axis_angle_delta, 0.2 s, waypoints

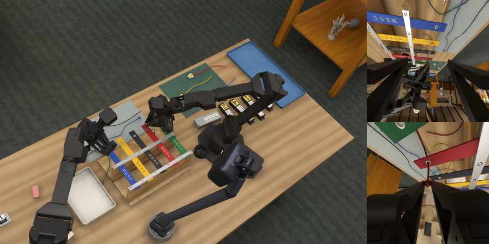R 300 -232 962, 48 47 -74, -79 60 -13, 11. L 318 -40 1035, -6 -62 -78, 99 -12 1, 66. Camera -257 546 2343, 27 -52 -81, -76 -63 15

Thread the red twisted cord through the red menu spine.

right position: -0.2 0.0 -1.3; rotation: -0.64 0.14 -0.76 0.2; gripper: 0.9
left position: 0.0 0.1 0.1; rotation: 0.43 0.25 0.86 0.5
